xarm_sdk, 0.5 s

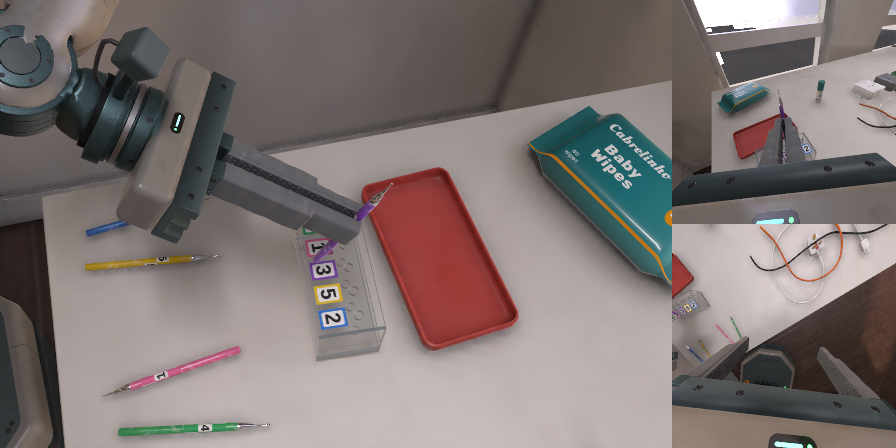R 661 -78 1070, 0 0 -100, 0 -100 0, 128. L 674 281 945, 87 23 -44, 29 -95 8, 6. Camera 755 -4 1432, -15 49 -86, 91 40 7
right.set_servo_cartesian([661.5, -78.4, 1070.0, 179.9, 0.1, -0.1])
right.set_gripper_position(850)
left.set_servo_cartesian([673.9, 281.0, 944.9, 169.6, -63.5, 26.4])
left.set_gripper_position(38)

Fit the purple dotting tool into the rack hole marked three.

right.set_servo_cartesian([661.5, -78.5, 1069.9, 180.0, 0.0, -0.1])
left.set_servo_cartesian([676.5, 288.0, 934.7, 175.8, -85.0, 14.6])
left.set_gripper_position(0)
